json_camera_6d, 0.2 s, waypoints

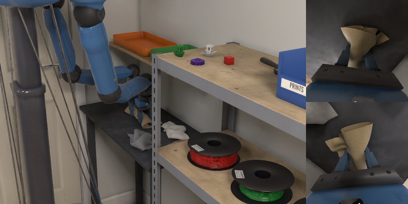R -41 88 2211, -3 85 52, -91 19 -37, 45. L -87 54 2304, 8 96 28, 91 -18 37, 41. Base. Camera 899, 0 -93 -36
{"right": {"position": [-0.041, 0.088, 2.211], "rotation": [0.414, 0.484, -0.771, -0.910, 0.192, -0.368], "gripper": 0.045}, "left": {"position": [-0.087, 0.054, 2.304], "rotation": [-0.406, -0.230, 0.884, 0.911, -0.183, 0.371], "gripper": 0.041}, "base": [0.000, 0.000, 0.000]}

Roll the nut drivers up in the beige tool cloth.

{"right": {"position": [-0.042, 0.086, 2.209], "rotation": [0.427, 0.481, -0.765, -0.903, 0.269, -0.335], "gripper": 0.043}, "left": {"position": [-0.089, 0.050, 2.302], "rotation": [-0.398, -0.232, 0.888, 0.905, -0.259, 0.338], "gripper": 0.039}, "base": [0.000, 0.000, 0.000]}
